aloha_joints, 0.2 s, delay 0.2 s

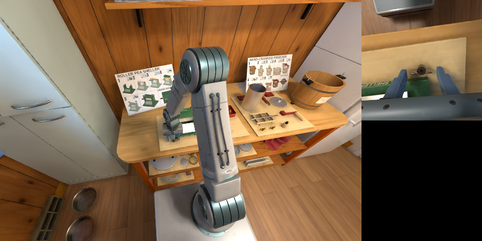R joints -4 31 10 125 -13 25 27, 458 90 42, 0 0 -100, 5 100 0, 54. Torso joints 491. Base. Camera 1 135 721, 66 -13 -74, -20 -98 0
[-0.068, 0.546, 0.181, 2.174, -0.222, 0.435, 0.473, 0.49, 0.491, 0.000, 0.000, 0.000]

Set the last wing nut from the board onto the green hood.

[-0.079, 0.574, 0.167, 2.176, -0.230, 0.404, 0.480, 0.49, 0.491, 0.000, 0.000, 0.000]
